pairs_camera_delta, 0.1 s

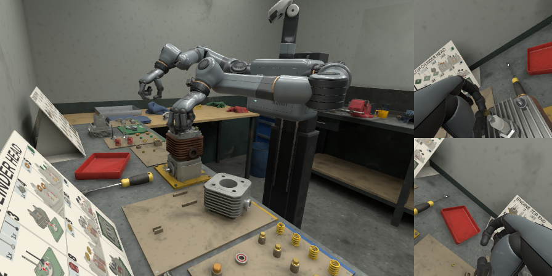R -242 -162 980, -3 95 30, -83 14 -54, 9, tips 17 28 107, 26 64 109, 6 43 74, -13 40 67. L -81 -17 737, -4 96 29, 66 -20 73, 0, tips 16 -44 106, 25 -54 107, 6 -45 63, -13 -42 57. Base. Camera 379, 4 -95 -29

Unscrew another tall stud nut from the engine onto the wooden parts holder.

R: position x=-1 y=+0 z=+2 rotation rx=-0.1 ry=+0.0 rz=+0.0 thumb thumb_x=+0 thumb_y=-1 thumb_z=+0 index index_x=+0 index_y=+0 index_z=+0 middle middle_x=+0 middle_y=+0 middle_z=+0 ring ring_x=+0 ring_y=+0 ring_z=-1 | L: position x=+0 y=+0 z=+1 grip=+1 thumb thumb_x=+3 thumb_y=-6 thumb_z=-3 index index_x=+0 index_y=+7 index_z=-3 middle middle_x=+0 middle_y=+0 middle_z=+0 ring ring_x=+0 ring_y=-1 ring_z=+0 | base forward=+0 left=+0 turn_left=+0.0
